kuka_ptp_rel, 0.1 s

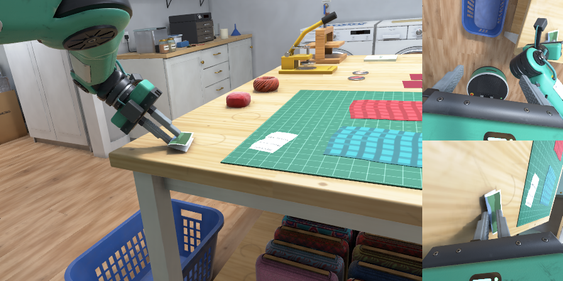R joints 88 10 -111 63 60 -94 32, 762 -170 804, 28 -64 -71, 32 -64 70, 15. L joints 104 15 -90 66 101 -98 52, 696 57 1038, 0 0 -100, 0 -100 0, 110. Torso joints 539. Camera 213 -610 1043, 80 49 -35, 50 -86 -9

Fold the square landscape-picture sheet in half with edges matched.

R: PTP_REL {A1 0.50, A2 0.82, A3 1.18, A4 0.57, A5 2.17, A6 0.80, A7 -6.70}
R: GRIP(17.4)
